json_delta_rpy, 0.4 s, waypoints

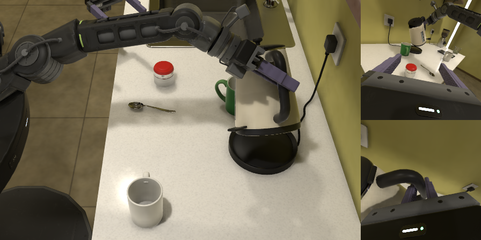R 866 -139 274, 86 -26 -45, 12 -74 66, 23. L 473 292 171, 63 -76 -13, -77 -64 5, 110. Camera 620 -889 925, 1 70 -71, 100 -1 0

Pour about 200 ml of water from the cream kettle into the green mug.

{"right": {"position": {"x": -0.9, "y": 26.8, "z": 7.3}, "rotation": {"roll": -13.4, "pitch": -2.9, "yaw": 3.6}, "grip": 0.00}, "left": {"position": {"x": -0.4, "y": 0.0, "z": 0.2}, "rotation": {"roll": 0.1, "pitch": -0.1, "yaw": 0.0}}}
